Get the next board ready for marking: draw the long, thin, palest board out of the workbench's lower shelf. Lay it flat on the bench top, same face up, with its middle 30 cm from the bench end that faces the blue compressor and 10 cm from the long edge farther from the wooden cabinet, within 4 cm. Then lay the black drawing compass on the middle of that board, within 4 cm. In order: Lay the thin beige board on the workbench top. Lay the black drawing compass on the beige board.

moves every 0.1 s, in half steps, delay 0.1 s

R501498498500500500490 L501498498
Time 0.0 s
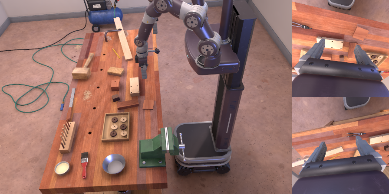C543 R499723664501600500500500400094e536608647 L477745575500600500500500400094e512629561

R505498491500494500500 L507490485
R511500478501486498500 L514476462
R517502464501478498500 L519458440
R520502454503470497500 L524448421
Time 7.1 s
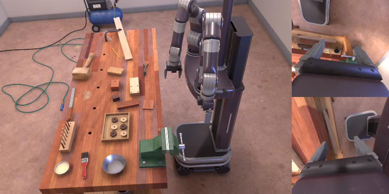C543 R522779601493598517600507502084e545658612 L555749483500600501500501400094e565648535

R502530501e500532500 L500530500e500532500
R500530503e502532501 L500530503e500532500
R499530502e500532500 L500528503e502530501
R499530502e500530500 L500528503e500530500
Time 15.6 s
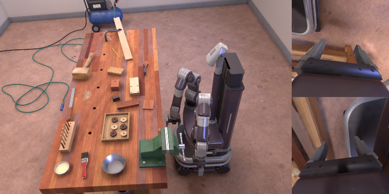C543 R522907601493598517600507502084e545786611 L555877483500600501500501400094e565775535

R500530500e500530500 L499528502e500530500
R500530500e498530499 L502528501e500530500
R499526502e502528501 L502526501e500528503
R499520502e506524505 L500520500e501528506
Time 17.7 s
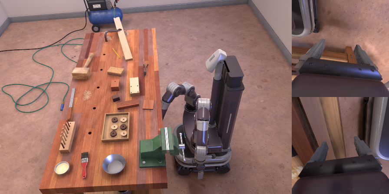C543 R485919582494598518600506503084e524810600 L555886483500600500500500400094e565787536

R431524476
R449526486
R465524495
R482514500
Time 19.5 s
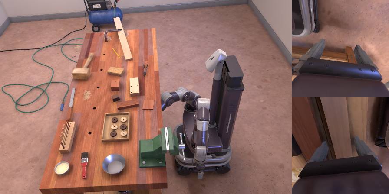C543 R467930576493598517600507503084e512825595 L555886483500600501500501400094e565787536

R500510500
R502510501
R502510501
R500510500
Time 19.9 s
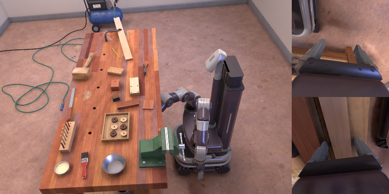C543 R467933576493598517600507503084e511826594 L555886483500600501500501400094e565787536

R500508500
R500498500
hold
hold
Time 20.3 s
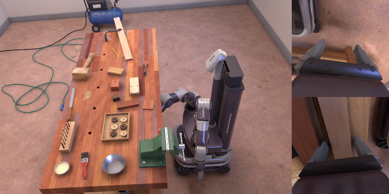C543 R467934576493598517600507503084e511827594 L555886483500600501500501400094e565787536

hold
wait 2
R500498500500500500460
R499498502500502500460
R499500502500502500460
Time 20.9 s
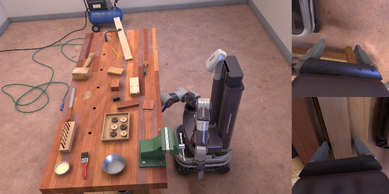C543 R467934576493598517600507503064e511827594 L555886483500600501500501400094e565787536

R502498501500500500490
R502496501500500500490
R506478502500500500490
R514454502
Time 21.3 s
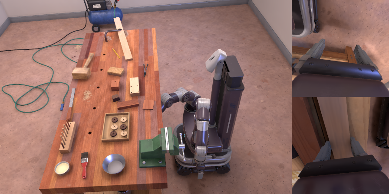C543 R467934576493598517600507502062e511827594 L555886483500600501500501400094e565787536

R540442508
R568442515
R586448519
R593456523
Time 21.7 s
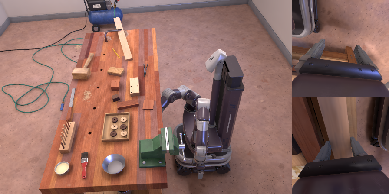C543 R475923578492598516600508502062e518816597 L555886483500600501500501400094e565787536

R594460524
R594460524
R595462530
R591462532501502498500
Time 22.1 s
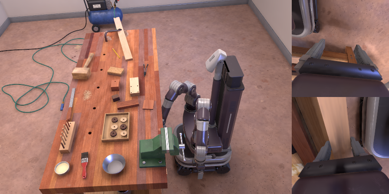C543 R496915582492598516600508502062e532804603 L555886483500600501500501400094e565787536

R588462535501504498500
R581466537
R568472534503502497500
R554476529
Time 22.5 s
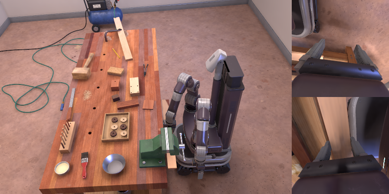C543 R514907589492598516600508501062e547795612 L555886483500600501500501400094e565787536

R531484518501502498500
hold
hold
R500498500
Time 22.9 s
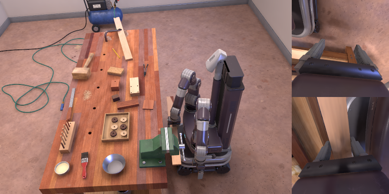C543 R522904593493598517600507499062e552792617 L555886483500600501500501400094e565787536

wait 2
L500496500
R502490501e498492499 L500490500e500492500
R502480501e498482499 L500482500e500482500
R500472500e498474499 L500474503e498472499
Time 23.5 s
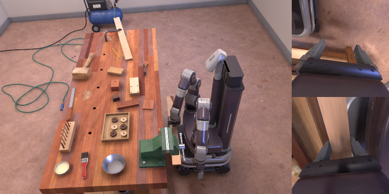C543 R522903593493598517600507499062e552792617 L555885483500600501500501400094e565786537

R500466500e498466499 L500466503e500466500
R500456500e502458501 L500456500e500460500
R500448500e503456505 L500448500e500456503
R499444502e505454507 L500444500e501456506
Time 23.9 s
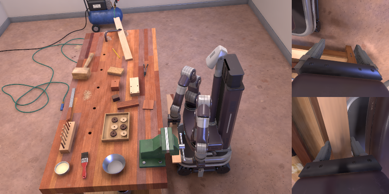C543 R522896593493598517600507499062e552784617 L555878483500600500500500400094e565779537

R499450502e503456503 L500452500e500458503
R502456501e500458500 L500460503e500460500
R500458500e498458499 L500460503e500458500
R500456500e500460500 L500456500e500458500
